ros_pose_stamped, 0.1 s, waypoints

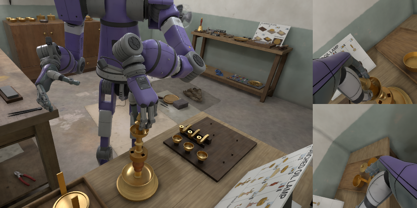R 396 -120 1044, 44 85 -29, 77 -52 -36, 96, tips 15 -12 123, 21 106 124, 4 106 125, -13 107 122. L 498 148 1017, 1 -1 -100, -79 -61 0, 24, tips 15 -26 124, 23 -66 125, 6 -65 125, -10 -40 66. Base. Camera 1003 184 1365, -87 1 -49, -2 100 7
right_pose: {position: {x: 0.3955, y: -0.1198, z: 1.0439}, orientation: {x: -0.754, y: -0.281, z: -0.439, w: 0.399}}
right_gripper: {position: 0.0960}
right_thumb: {thumb_x: 0.0150, thumb_y: -0.0120, thumb_z: 0.1231}
right_index: {index_x: 0.0211, index_y: 0.1056, index_z: 0.1242}
right_middle: {middle_x: 0.0040, middle_y: 0.1063, middle_z: 0.1253}
right_ring: {ring_x: -0.0125, ring_y: 0.1067, ring_z: 0.1216}
left_pose: {position: {x: 0.4979, y: 0.1484, z: 1.0171}, orientation: {x: 0.897, y: -0.443, z: 0.004, w: 0.002}}
left_gripper: {position: 0.0241}
left_thumb: {thumb_x: 0.0149, thumb_y: -0.0262, thumb_z: 0.1241}
left_index: {index_x: 0.0234, index_y: -0.0661, index_z: 0.1252}
left_middle: {middle_x: 0.0061, middle_y: -0.0646, middle_z: 0.1255}
left_ring: {ring_x: -0.0098, ring_y: -0.0403, ring_z: 0.0660}
base: {forward: 0.0000, left: 0.0000, turn_left: 0.000}

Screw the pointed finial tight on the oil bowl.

right_pose: {position: {x: 0.3950, y: -0.1192, z: 1.0441}, orientation: {x: -0.754, y: -0.281, z: -0.439, w: 0.399}}
right_thumb: {thumb_x: 0.0149, thumb_y: -0.0120, thumb_z: 0.1231}
left_pose: {position: {x: 0.4978, y: 0.1481, z: 1.0162}, orientation: {x: 0.882, y: -0.471, z: 0.001, w: 0.001}}
left_gripper: {position: 0.0200}
left_thumb: {thumb_x: 0.0154, thumb_y: -0.0307, thumb_z: 0.1233}
left_index: {index_x: 0.0234, index_y: -0.0631, index_z: 0.1251}
left_middle: {middle_x: 0.0061, middle_y: -0.0616, middle_z: 0.1245}
left_ring: {ring_x: -0.0098, ring_y: -0.0403, ring_z: 0.0654}
base: {forward: -0.0002, left: -0.0001, turn_left: 0.000}
